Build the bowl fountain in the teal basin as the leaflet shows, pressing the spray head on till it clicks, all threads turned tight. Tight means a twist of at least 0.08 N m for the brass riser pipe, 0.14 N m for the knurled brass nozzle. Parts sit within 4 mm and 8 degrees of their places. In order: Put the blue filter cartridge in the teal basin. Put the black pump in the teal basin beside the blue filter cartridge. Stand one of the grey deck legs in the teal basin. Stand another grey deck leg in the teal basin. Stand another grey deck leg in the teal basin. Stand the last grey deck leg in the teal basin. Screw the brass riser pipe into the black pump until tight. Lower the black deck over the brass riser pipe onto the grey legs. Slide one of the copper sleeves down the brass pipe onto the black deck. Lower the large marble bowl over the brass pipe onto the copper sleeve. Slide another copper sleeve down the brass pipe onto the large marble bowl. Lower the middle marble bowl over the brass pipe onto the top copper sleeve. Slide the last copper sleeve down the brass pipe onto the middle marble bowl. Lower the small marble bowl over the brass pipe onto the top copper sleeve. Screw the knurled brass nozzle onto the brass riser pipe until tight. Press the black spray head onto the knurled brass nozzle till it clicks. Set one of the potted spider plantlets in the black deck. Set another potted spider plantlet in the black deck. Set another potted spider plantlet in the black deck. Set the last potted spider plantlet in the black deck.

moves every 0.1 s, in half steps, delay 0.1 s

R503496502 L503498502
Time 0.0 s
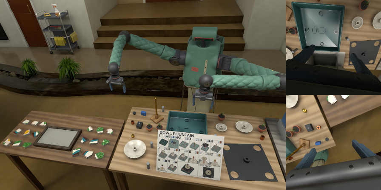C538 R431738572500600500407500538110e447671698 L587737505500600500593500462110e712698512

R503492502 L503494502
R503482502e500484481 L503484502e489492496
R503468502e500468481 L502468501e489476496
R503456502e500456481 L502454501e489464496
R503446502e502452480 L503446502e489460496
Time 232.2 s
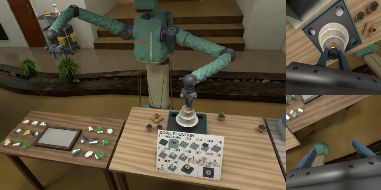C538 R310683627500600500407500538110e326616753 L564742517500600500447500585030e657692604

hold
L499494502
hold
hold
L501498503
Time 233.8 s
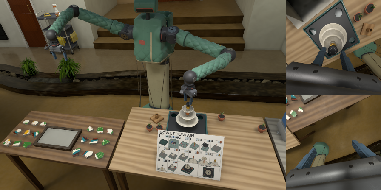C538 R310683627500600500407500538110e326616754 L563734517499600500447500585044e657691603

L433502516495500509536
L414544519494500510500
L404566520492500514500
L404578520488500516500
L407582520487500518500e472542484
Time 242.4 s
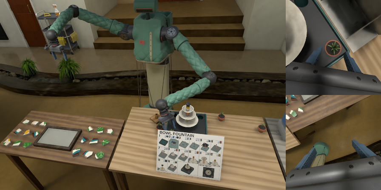C538 R310684627500600500407500538110e326616754 L529786500527587459415501447067e622735591

L442474579516500512500
L434514589520498514500e467526497
L432542588521498515500
L447556571519500511500
L460554556516500509500
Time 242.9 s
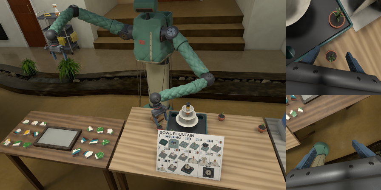C538 R310684627500600500407500538110e326616754 L514787521517595473416500446080e619738591

L477538535509500505500
L487526522505500503500
L497510510
hold
L502498501
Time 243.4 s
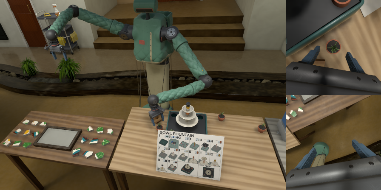C538 R310684627500600500407500538110e326616754 L509795527514597478416501446080e616744593

hold
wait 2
L505516499
L508534495
L510546492
L508544491499500502500
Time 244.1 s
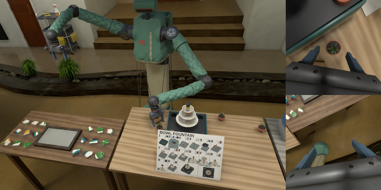C538 R310684627500600500407500538110e326616754 L509799527514597479416501446080e616745594

L507536492
L505522496
L504510498
hold
L503498502
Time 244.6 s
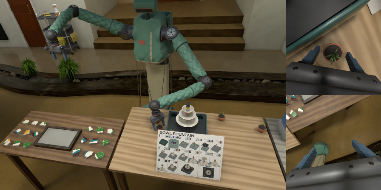C538 R310684627500600500407500538110e326616754 L510807525514597478416500446080e615747595

L503498502500500500472
hold
hold
hold
hold
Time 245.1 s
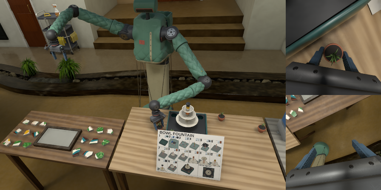C538 R310684627500600500407500538110e326616754 L510807525514597478416500446056e615747596

hold
L502478501500500500495
L505454503
L512422507
L523400516
L543392530
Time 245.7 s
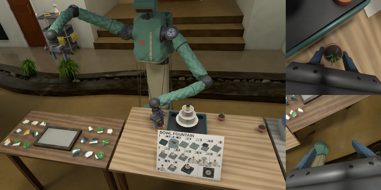C538 R310684627500600500407500538110e326616754 L511799526514597478416500446056e617745595

L562398544
L583414556
L592442564
L596476566
L591504563
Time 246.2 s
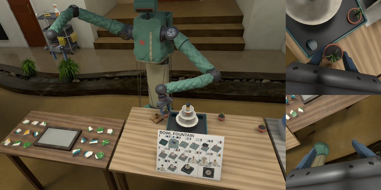C538 R310683627500600500407500538110e326616754 L527776537514597478416500446056e636733600

L570530551
L552542538
L531548523
L516548509
L505544503e493514500
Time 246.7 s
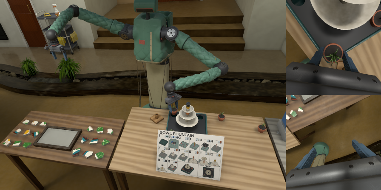C538 R310683627500600500407500538110e326616753 L544783548514597478416500446056e652726611

L503538502e492512498
L501530503
L501524503
L502518501
L502514501
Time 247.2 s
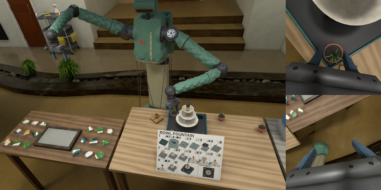C538 R310683627500600500407500538110e326616753 L544794549514597479416500446056e652729612

hold
hold
hold
L503498502500500500511
hold
hold
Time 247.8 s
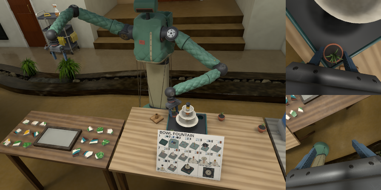C538 R310684627500600500407500538110e326616753 L544796549514597478416500446056e651730612

hold
L502498501
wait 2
L499478506
L497454510
L499432513
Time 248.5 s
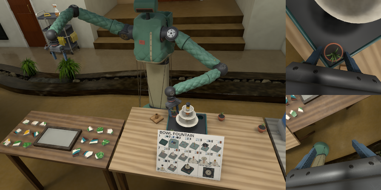C538 R310684627500600500407500538110e326616753 L544793549514597478416500446067e652729612

L507420516500500500513
L542418515
L581424508
L612444503
L629464497
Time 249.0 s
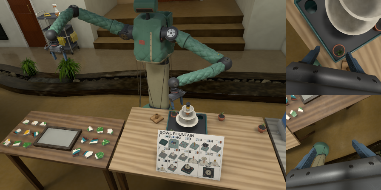C538 R310684627500600500407500538110e326616753 L554774552514597478416500446080e660717615

L635486496
L635498491
L631510491
L632516492
L630524493
